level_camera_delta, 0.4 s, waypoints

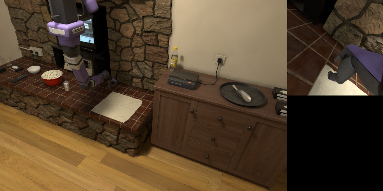R -316 1157 1856, -1 100 -2, 43 2 90, 21, tips 15 20 122, 15 75 123, 7 36 87, -9 31 79, -18 32 70. Base. Camera 1241, 2 56 83, 100 -3 0

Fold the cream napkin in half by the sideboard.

R498527500500502500501t500500500i500501500m500500500r500499498l500500500 B500500500
